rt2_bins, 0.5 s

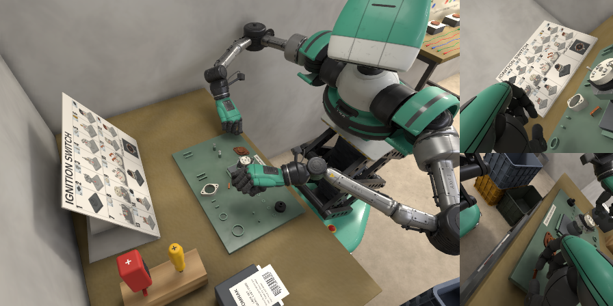R 466 -215 25, 8 0 -100, -6 100 0, 7, tips 18 31 107, 18 62 108, 7 44 65, -9 40 58, -22 41 53. L 605 67 89, 60 -14 -79, -63 53 -57, 2, tips 17 -34 106, 18 -60 107, 6 -44 74, -10 -40 66, -21 -40 59. Base. Camera 851 440 745, -34 -58 -74, -87 50 0

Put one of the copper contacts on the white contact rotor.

0 135 147 136 128 128 125 255 128 128 128 128 128 128 128 129 128 127 129 127 128 128 128 128 128 128 128 128 128 249 128 128 128 128 128 128 128 128 128 128 128 128 128 128 128 128 128 128
